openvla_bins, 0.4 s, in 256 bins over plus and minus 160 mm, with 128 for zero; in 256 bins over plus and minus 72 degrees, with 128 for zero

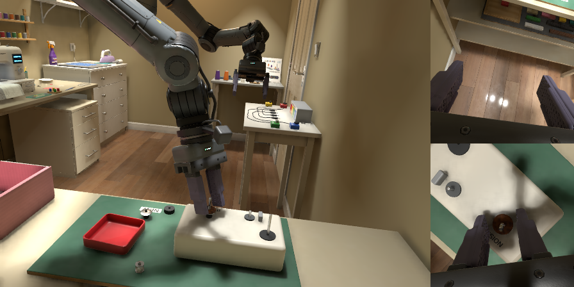R -11 117 567, 19 98 8, -69 19 -70, 36. L 120 -176 1007, -12 90 -42, -99 -12 3, 94. Base. Camera 1190, 7 -94 -33

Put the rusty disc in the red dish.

128 128 128 128 128 128 61 128 128 128 128 128 128 255 128 128 128
